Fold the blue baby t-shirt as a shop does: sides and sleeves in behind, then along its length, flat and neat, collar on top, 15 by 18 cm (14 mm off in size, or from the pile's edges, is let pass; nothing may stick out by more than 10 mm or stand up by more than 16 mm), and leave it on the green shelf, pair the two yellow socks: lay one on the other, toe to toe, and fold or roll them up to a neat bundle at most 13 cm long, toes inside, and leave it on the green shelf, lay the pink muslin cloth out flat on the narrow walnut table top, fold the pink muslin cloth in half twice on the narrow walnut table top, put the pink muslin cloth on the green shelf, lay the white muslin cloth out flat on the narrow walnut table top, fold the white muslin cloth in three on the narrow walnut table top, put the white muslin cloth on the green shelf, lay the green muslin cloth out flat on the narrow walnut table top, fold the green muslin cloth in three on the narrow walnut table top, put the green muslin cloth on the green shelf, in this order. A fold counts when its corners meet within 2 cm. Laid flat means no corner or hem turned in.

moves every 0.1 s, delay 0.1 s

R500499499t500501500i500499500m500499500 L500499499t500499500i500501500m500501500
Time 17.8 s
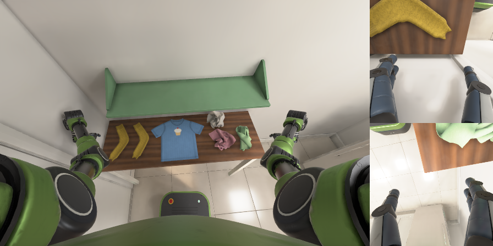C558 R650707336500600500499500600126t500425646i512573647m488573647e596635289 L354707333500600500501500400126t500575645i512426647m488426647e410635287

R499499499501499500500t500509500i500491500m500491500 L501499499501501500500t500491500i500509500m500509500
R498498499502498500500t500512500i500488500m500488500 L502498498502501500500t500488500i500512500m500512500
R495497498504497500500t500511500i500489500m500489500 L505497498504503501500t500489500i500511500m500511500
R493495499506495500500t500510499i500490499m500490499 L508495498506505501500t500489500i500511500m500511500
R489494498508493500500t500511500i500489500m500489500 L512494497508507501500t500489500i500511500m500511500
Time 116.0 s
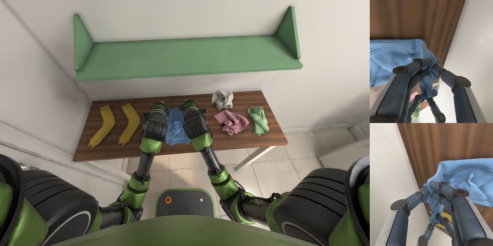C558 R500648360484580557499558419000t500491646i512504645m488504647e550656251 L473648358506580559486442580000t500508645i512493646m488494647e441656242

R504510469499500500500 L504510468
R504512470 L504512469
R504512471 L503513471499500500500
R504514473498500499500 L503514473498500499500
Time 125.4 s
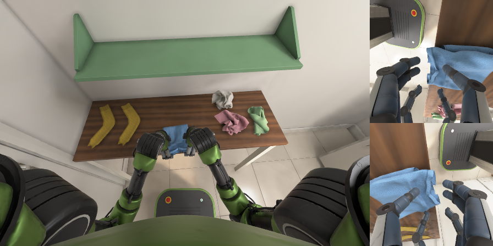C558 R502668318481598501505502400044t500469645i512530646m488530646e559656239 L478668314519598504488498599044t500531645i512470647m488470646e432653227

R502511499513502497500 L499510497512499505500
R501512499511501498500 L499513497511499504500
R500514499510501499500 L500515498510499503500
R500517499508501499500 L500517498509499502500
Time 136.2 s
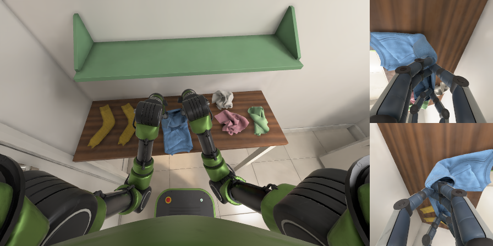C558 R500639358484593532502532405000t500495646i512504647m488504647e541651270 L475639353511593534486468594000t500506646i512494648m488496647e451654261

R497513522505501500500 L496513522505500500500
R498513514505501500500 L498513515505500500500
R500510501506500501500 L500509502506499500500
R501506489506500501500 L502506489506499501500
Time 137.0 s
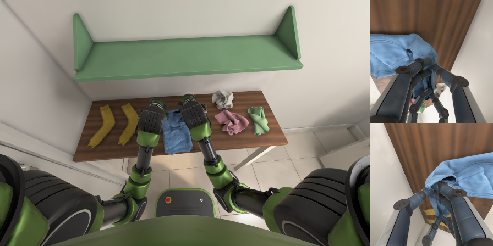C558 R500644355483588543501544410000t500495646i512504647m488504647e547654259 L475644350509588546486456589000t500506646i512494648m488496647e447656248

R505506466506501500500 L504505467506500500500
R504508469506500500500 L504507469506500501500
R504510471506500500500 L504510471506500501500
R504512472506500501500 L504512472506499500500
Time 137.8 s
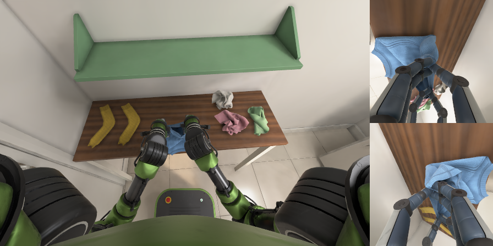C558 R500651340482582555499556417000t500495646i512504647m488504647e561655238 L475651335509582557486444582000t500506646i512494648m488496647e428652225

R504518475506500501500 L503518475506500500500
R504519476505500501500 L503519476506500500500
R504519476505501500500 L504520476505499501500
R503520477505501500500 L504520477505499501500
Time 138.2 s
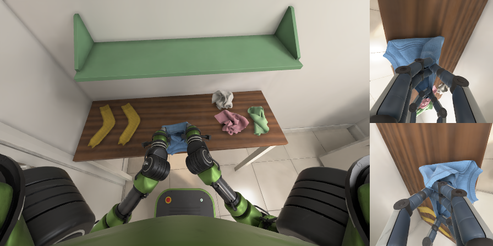C558 R502657332482578560499561421000t500495646i512504647m488504647e572653230 L476657327508578562486439578000t500506646i512494648m488496647e416648219

R503521478506500500500 L504520478505499500500
R503522479506500501500 L503521479506500500500
R503522480505500501500 L503522480506500500500
R503522481505500501500 L502523481505500501500
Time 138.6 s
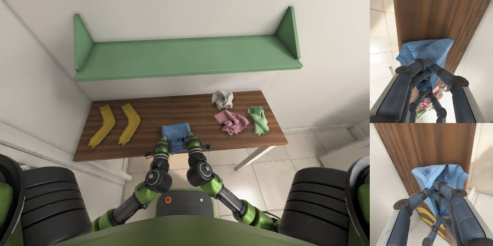C558 R502664325482574565498566425000t500495646i512504647m488504647e581650227 L477663321507574567485435574000t500506646i512494648m488496647e406644221

R503522484504500500500 L502522484504500501500
R503521486504500500500 L502521486504500500500
R502519489503500500500 L502518489503500500500
R502516491 L501516491
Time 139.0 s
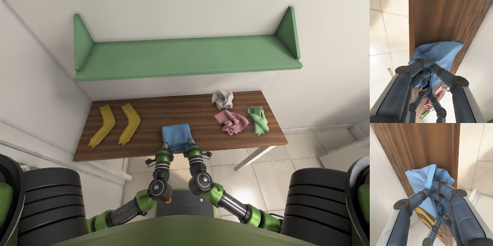C558 R503670321482571568498569428000t500495645i512504647m488504647e587647227 L478670316507571570486431571000t500506646i512494648m488496647e400642225

R501512493502500500500 L501512494502500500500
R501509495 L500509495
R501506497
hold
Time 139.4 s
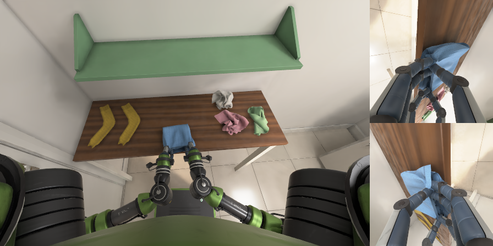C558 R504674319482570569498570429000t500495645i512504647m488504647e589647228 L478674314507570571486430570000t500506646i512494648m488496647e398642227

hold
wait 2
R500497500 L500498500
R500495501 L500496501
R500491502 L500492502
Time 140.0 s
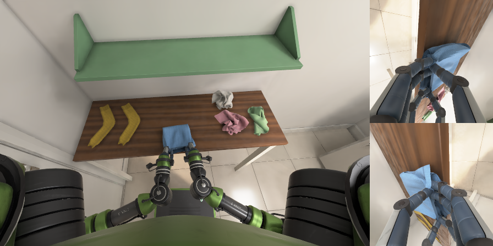C558 R504674319482570569498570429000t500495645i512504647m488504647e589647228 L478673314507570571486430570000t500506646i512494648m488496647e398642227

R500488503 L500488503
R499484504 L500484504
R498482506 L499481505
R498480507 L498480507
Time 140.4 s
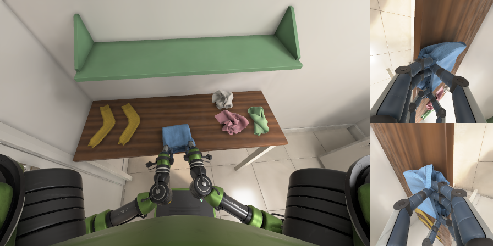C558 R503669321482570569498570429000t500495645i512504647m488504647e588647227 L478669316507570571486430570000t500506646i512494648m488496647e399642225

R497479508 L497479508
R495480509499501500500 L495480509
R492481509 L493481509499500500500
R488484509498500500500 L489484509498500500500
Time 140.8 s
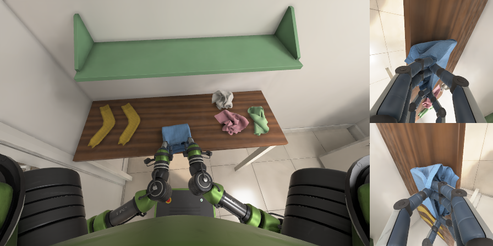C558 R502664323482570569497570428000t500495645i512504647m488504647e584649228 L477663318507570571486430570000t500506646i512494648m488496647e401642222

R485487508497500500500 L487487509497500500500
R485490507 L485490507497500500500
R485492506497500500500 L486492506
R488495504 L488494504498500500500
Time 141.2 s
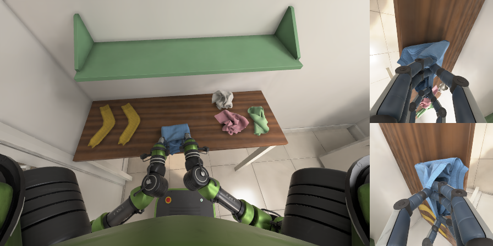C558 R498660326482572567497568426000t500495645i512504647m488504647e578652232 L472660321507572569486433572000t500506646i512494648m488496647e405642215

R491496503 L492496503
R495498502 L495498502
hold
hold
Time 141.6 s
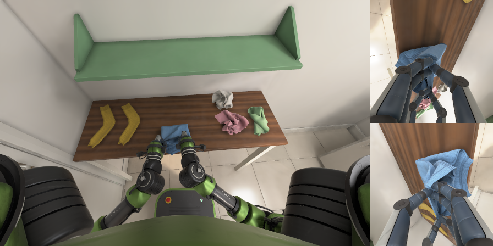C558 R495659327482573566497567425000t500495645i512504647m488504647e575652233 L470658322507573568486434573000t500506646i512494648m488496647e407641212

hold
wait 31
R501498501499500500500 L500498501499500500500
R501496503 L501496503
R501494507497500500500 L501494507497500499500
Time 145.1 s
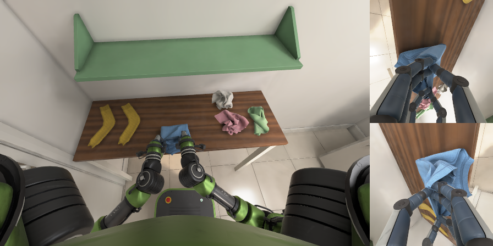C558 R495658327482574565498566425000t500495645i512504647m488504647e575653233 L470658322507574567486434574000t500506646i512494648m488496647e407642212

R502491510496499500500 L502491510496500499500
R502488514494499499500 L502488514494500499500
R503485518493499499500 L502486517493501500500
R503484522492500499500 L502483521492501500500
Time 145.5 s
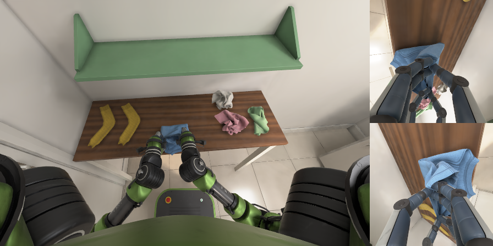C558 R496655332482578560499561421000t500495645i512504647m488504647e569654235 L470655327508578562485439578000t500505646i512494648m488496647e415645214

R503482525491500499500 L502482524491501500500
R502481527491499499500 L502481527491501499500
R502481527490499499500 L502482528490501499500
R502482528491499499500 L501482528491501499500
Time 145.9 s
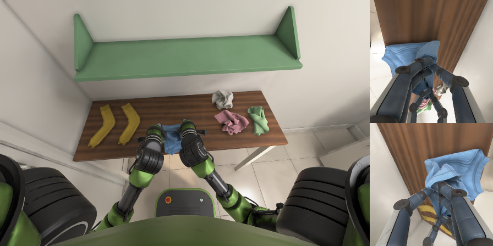C558 R496650339483583553499553415000t500495646i512504647m488504647e558656242 L471650334509583555485447583000t500505646i512494648m488496647e428652223

R501484528492499499500 L501483528492501500500
R501484529494499499500 L500484528494501500500
R500484529 L499484529
R499485529499500500500 L499485529
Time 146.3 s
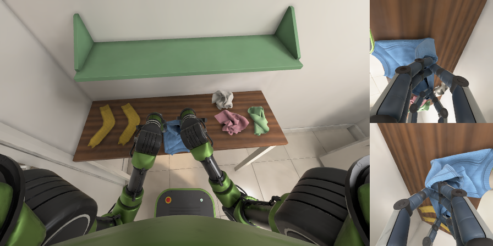C558 R497645349483587546501546411000t500495646i512504647m488504647e549656252 L471644344510587548486454587000t500505646i512494648m488496647e439655237

R499486529 L498485530
R498488529 L498488529
R498490530 L498490530
R497494530 L497495529501500500500
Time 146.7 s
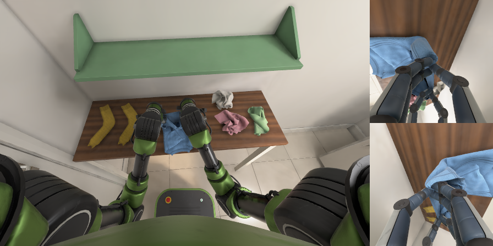C558 R496641357483587546501546411000t500495646i512504647m488504647e544654261 L470641353510587548486454588000t500505646i512494648m488496647e444656249

R497499530502500500500 L497499529502500500500
R496504529 L496504529503499500500
R496508528503501500500 L496507529
R496511528504501501500 L496511528503500500500
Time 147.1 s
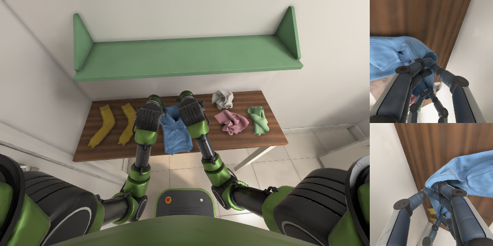C558 R497642366483587547501548412000t500495646i512504647m488504647e543653265 L471642361509586549485452587000t500505646i512494648m488496647e448655254

R496514528 L495514528503500500500
R496517527504500501500 L495517527504500501500
R496518527 L495518527
R496518526 L496519526
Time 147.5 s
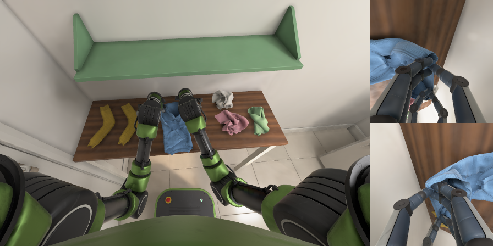C558 R495648377483585550500551414000t500495646i512504647m488504647e543652268 L469648371509585552486449585000t500505646i512494648m488496647e449655256

R496518525500500500500 L496519525500500500500
R496520524497500500500 L496520524497500499500
R496522524495500499500 L496522524495500499500
R497524524493500499500 L496523523493500499500
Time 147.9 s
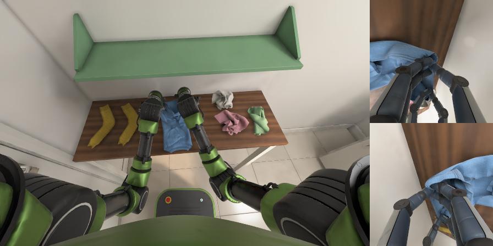C558 R494654384483586548500549413000t500495646i512504647m488504647e541651273 L468653378509586550486451586000t500505646i512494648m488496647e449655261

R497525523492499499500 L496525523493501500500
R497525521492499500500 L497524521492501500500
R497523519492499500500 L497524519492501500500
R498521516491499499500 L497521516491500499500
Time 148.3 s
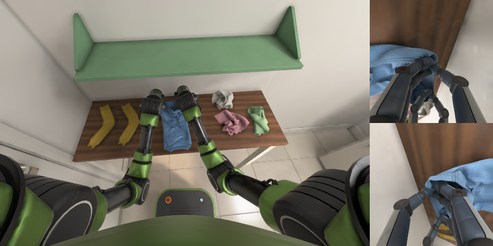C558 R493662391483590540501541409000t500495646i512504647m488504647e539648279 L467662385510590542486459590000t500505646i512494648m488496647e450653268

R498519514489499499500 L498519514489501499500
R498517512487499499500 L498517512487501499500
R498517512485499499500 L498516512485501499500
R499515511484499499500 L498515511484501499500
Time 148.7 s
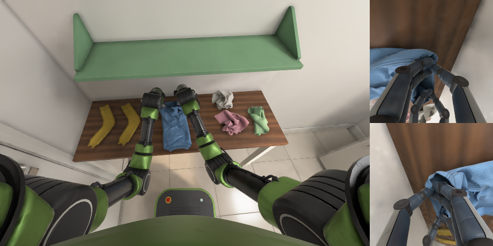C558 R492668395484595528503528404000t500495646i512504647m488504647e537644287 L466668390511595530487472595000t500505646i512494648m488496647e450651276

R499514510483499498500 L499514510483501499500
R499512508484499499500 L499512508484501499500
R499510506486499499500 L499510506486501499500
R500507504488499499500 L499508504488501499500
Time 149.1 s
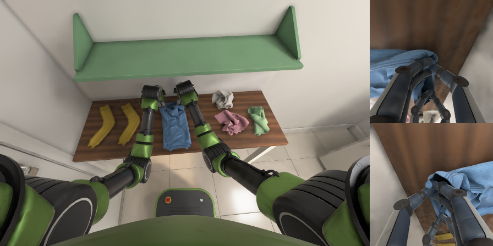C559 R492673397485598510504511401000t500495646i512504647m488504647e534638296 L466673392513598513487489599000t500505646i512494648m488496647e451646286

R500505502490499499500 L499506502490501499500
R500503501493500499500 L500504501492500499500
R500503500495500499500
R500501500497500500500 L501501500497500500500
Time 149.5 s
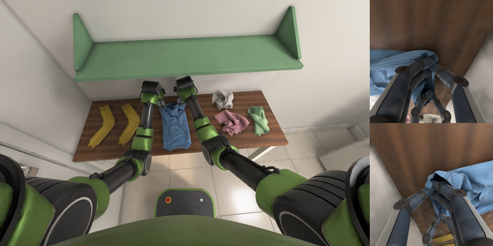C559 R491675398486599500505501400000t500495646i512504647m488504647e533634301 L466675393514599503488499599000t500505646i512494648m488496647e451644291

hold
hold
hold
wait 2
R501500500t500521488i500483491m500483492 L500499500t500478487i500520490m500516492
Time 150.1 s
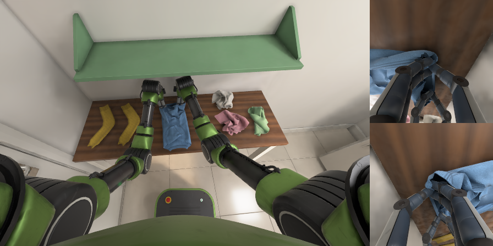C559 R491675398486599499505500400000t500495646i512504647m488504647e533633302 L466675393514599502488500599000t500505646i512494648m488496647e451643291

R501500500501500500500t500508494i500495495m500495496 L500500500501500500500t500492494i500507495m500504496
R501501500502500500500t500493499i500509499m500508499 L500501500502500500500t500507498i500494497m500492499
R500501500t500487500i500512499m500512499 L500502500t500513499i500489498m500487500
R500501500502500500500t500485501i500514500m500514500 L500501500502500500500t500514500i500488499m500486501
R500501501502500500500t500490501i500510501m500510501 L500501501502500500500t500511501
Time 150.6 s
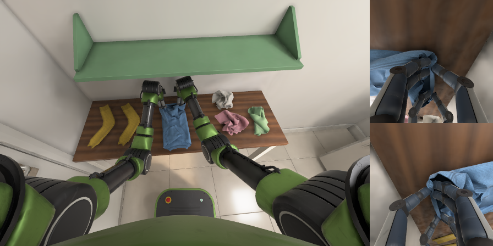C559 R491676399486599501505502400016t500483645i512516646m488515646e533634301 L466676393514599503488498599016t500517645i512484646m488484646e451644291

R500501501503500500500t500496501i500504501m500504501 L500501502503500500500t500504501i500496501m500496501
R499500503503500500500t500501500 L500500503503500500500t500500501
R499500505505501501500t500501500i500499500 L500500505505500501500i500501500m500501500
R498499508506501501500 L500499508506499501500i500501500
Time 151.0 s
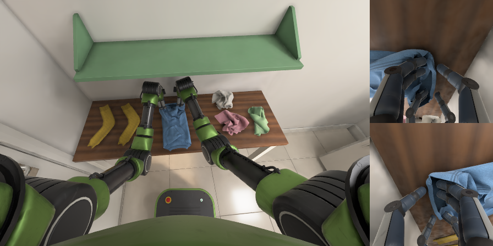C559 R491676400486599504505505400019t500481646i512518647m488518647e533634300 L466676394514599506488495599020t500519646i512482647m488482647e451644290

R498499510509501501500 L500498511509499501500
R498497512511501501500 L500497513511499501500i500501500
R499496513513501501500 L499496514513499501500
R499495513514501501500 L498495513514499501500
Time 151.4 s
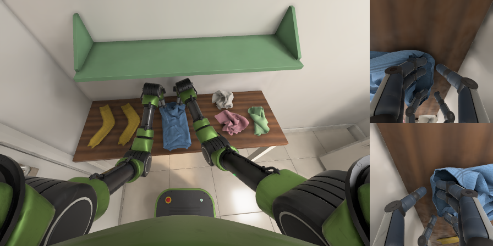C559 R490675404485597517503517402019t500481646i512518647m488517647e533635299 L465675399512597519487483598019t500519646i512483647m488483647e451645289

R500495511513500501500 L497495510513499501500
R501494508511500501500 L496494506511499501500
R503491507509500501500 L494492504509500501500
R506489505507501501500 L492489502507500500500
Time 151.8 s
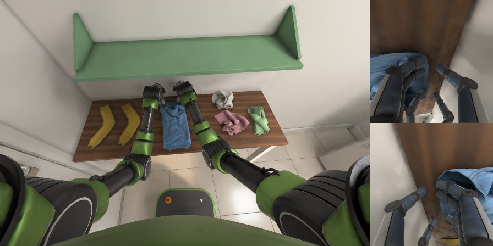C559 R491674408484595527503528404019t500481646i512518647m488517647e534637297 L464674402511595529486472595019t500519646i512483646m488483647e451647285

R509487504505501501500 L490487501505500500500
R512486503505501500500 L488485501505500500500
R513485503504500500500 L487484501504499500500
R514484502504500500500 L487484500504499501500
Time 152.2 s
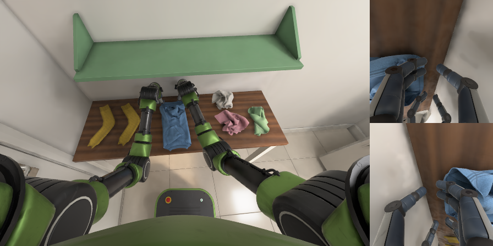C559 R494670409484593532502533406019t500481646i512518647m488517647e535638295 L460669403511593535486467593019t500519646i512483646m488483647e449647284

R513485501503500500500 L489485500
R512486500503500500500 L491487499503500501500
R509490499 L493490499
R507492499502500501500 L494492499502500500500
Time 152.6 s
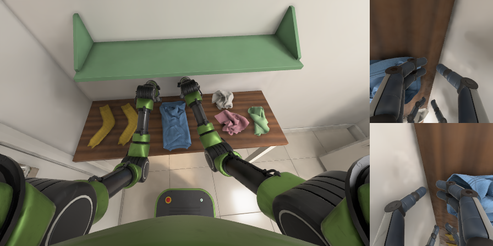C559 R497666410484592535502536407019t500481646i512518647m488517647e537639295 L457665403510592538486464592019t500519646i512483646m488483647e448647284

hold
hold
hold
hold
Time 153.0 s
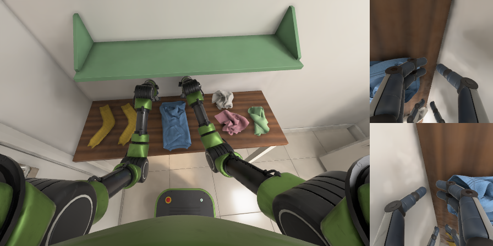C559 R498665410483592536502537407019t500481646i512518647m488517647e538640294 L456664403510592538486463592019t500519646i512483646m488483647e448647284

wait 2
R500499497499500500500t500492500i500508500m500508500 L501499498t500508500i500491500m500492500
R500499495498500499500t500490500i500510500m500510500 L503499497498500500500t500510500i500489500m500490500
R500499491497500499500 L505499494497500500500
R499499487495500499500t500495500 L506499492495501500500
R499499482493500500500 L508499489493501499500
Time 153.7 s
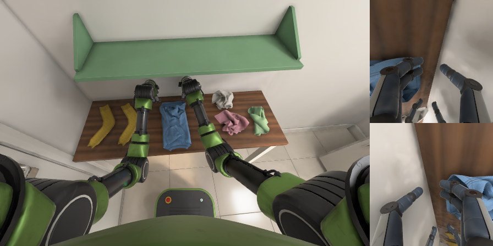C559 R498665408484593534502534406037t500472646i512527647m488527647e537640294 L457664402510593536486466593038t500528646i512473647m488473647e448647284

R498498478492499500500m500501500 L510498487492501499500m500499500
R498499474490499499500 L513498485490501499500
R498499471489499499500 L514498484489501499500
R498499469488499499500 L515499483488501499500
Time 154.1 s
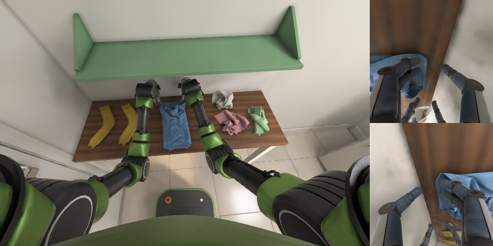C559 R498665401484595526503526404039t500471646i512527647m488527647e537641292 L460664398512595528487474596039t500529646i512472647m488473647e449647285

R498499469487499499500 L515499482487501499500
R497499471488499499500 L514499483488501499500
R498499473488499499500 L513498484489500499500
R498499477490499499500 L512499486490500500500
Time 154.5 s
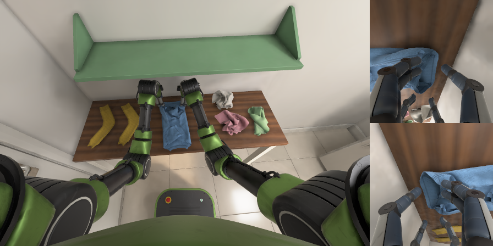C559 R497665391485598511504512401039t500471646i512527647m488527647e537641292 L465664392513598514487488598039t500529646i512472647m488473647e451645288

R499499480492499499500 L510499488492500500500
R499499485494500499500 L507499491494501500500
R499500489 L505499494496501500500
R499499494497500500500 L503499496
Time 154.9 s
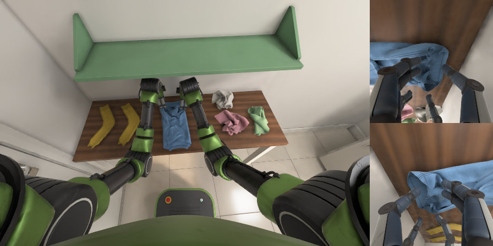C559 R496665386486599504505505400039t500471646i512527647m488527647e536641291 L468664389513599507488495599039t500529646i512472647m488473647e452644289

R500499496
hold
hold
hold
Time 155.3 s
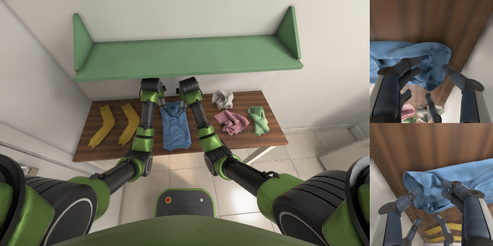C559 R496665385486599502505503400039t500471646i512527647m488527647e536641291 L468664389513599505488497599039t500529646i512472647m488473647e452644290

R501499501t500501500i500499500m500499500 Lt500494500i500505500m500505500
R501499503499500499500
R501499506497500499500 L500500500i500505500m500505500
R501500509495500499500 L500501500499500500500t500497499i500502500
R502500512494499499500 L499502500499500501500t500499500i500502500
